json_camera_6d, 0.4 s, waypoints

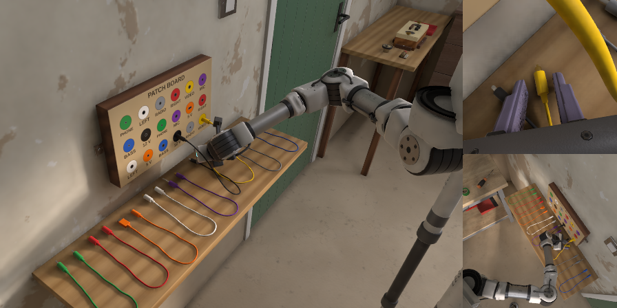R -76 9 1225, -27 15 95, 94 -17 30, 31. Base. Camera 1608, 5 -79 -61
{"arm": {"position": [-0.076, 0.009, 1.225], "rotation": [-0.210, -0.973, 0.096, 0.939, -0.173, 0.297], "gripper": 0.031}, "base": [0.000, 0.000, 0.000]}

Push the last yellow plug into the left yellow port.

{"arm": {"position": [-0.076, 0.009, 1.226], "rotation": [-0.212, -0.972, 0.097, 0.938, -0.174, 0.298], "gripper": 0.000}, "base": [0.000, 0.000, 0.000]}
